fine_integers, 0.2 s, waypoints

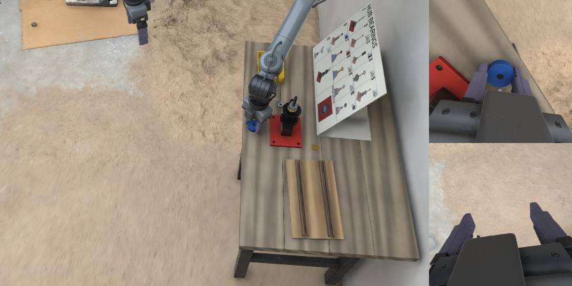R 578 -93 1096, 0 0 -100, 36 93 0, 94. L 427 314 834, 0 0 -100, -7 -100 0, 42. Base. Camera 1227 814 2153, -41 -35 -84, -70 72 5
57847,-9318,109630,5749,30878,-5,9400,42713,31426,83429,-31384,1168,23,4157,0,0,0

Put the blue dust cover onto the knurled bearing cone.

57847,-9317,109633,5749,30877,-5,9400,42702,31427,83427,-31381,1166,22,3132,15,-6,0
